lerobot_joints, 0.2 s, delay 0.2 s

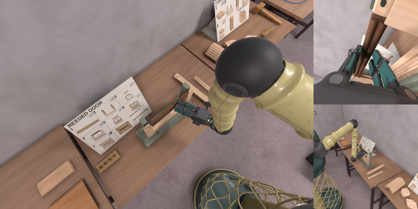R joints 109 3 -10 127 -5 108 -84, 686 -320 236, 100 -2 0, 0 -2 -100, 31. Torso joints 777. Base. Camera 646 -18 952, 19 -34 -92, -90 -44 -3
{"j1.pos": 109.2, "j2.pos": 3.1, "j3.pos": -10.3, "j4.pos": 126.8, "j5.pos": -5.3, "j6.pos": 108.0, "j7.pos": -84.0, "grip.pos": 27, "t1.pos": 777.2, "forward.pos": 0.0, "left.pos": 0.0, "turn_left.pos": 0.0}

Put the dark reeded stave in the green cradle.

{"j1.pos": 103.3, "j2.pos": 3.8, "j3.pos": -9.3, "j4.pos": 122.3, "j5.pos": -4.8, "j6.pos": 110.0, "j7.pos": -83.4, "grip.pos": 0, "t1.pos": 777.2, "forward.pos": -0.2, "left.pos": 0.0, "turn_left.pos": 0.0}
